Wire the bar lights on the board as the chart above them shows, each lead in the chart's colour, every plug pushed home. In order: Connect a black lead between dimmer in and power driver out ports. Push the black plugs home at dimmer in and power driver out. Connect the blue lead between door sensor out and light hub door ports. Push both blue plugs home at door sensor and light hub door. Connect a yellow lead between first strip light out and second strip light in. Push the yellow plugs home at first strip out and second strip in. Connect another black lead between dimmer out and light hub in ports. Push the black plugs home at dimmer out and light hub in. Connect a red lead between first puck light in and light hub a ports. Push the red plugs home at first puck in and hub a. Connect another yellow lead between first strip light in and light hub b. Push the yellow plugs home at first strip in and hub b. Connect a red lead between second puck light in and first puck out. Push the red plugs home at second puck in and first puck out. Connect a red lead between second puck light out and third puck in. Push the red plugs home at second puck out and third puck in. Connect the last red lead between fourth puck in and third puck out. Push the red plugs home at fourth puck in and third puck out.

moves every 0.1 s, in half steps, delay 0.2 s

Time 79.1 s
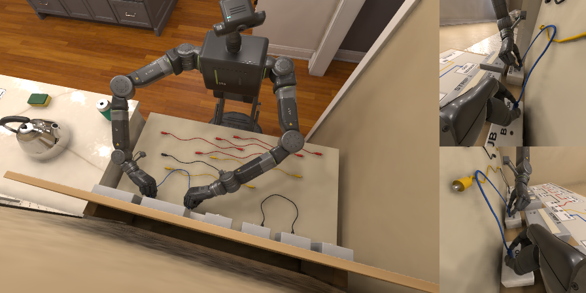C565 R413739299507566426592466478006t517532623i516562625m507544563r491542556l478542552e388680408 L459739288454564438588542479005t517466624i515436625m507455563r490459556l478459551e569702349

Rt499498501i500501500m500500504r499499504l501498505 Lt499502501i500500501m500501505r500501505
Rt498498501i499501500m500499504r500497505l500499504 Lm499502505
Ri499501500m500499507r500499506l501497504 Lt499500500m499502504r500500502l500500502
Ri499501500l501499503 Lt499500500r500500502
Rm500500505r500501503l501499503 Lm500500502r500500502l500500502
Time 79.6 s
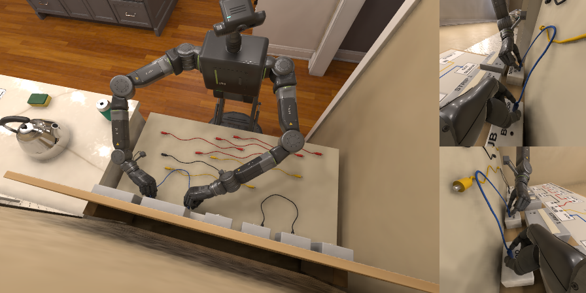C565 R413739299507566426591466478008t516530624i516563625m507544567r490541560l478540555e388680408 L459739288454564438588542479008t516470624i515436626m507457569r490460562l478460556e569702349

R503496502r500500502 L500496503500500503500m500499502r500500502
R502494504500502500500m499500502r500500502 L502494504502498507500r500500502l500500502
R504488508502506501500l500500501 L506490509505496514500r500500502l501500501
R506480512502510501500 L509482514505490519500m500499501
R511468521502516501500 L513468522506484525500m500499501l501501501
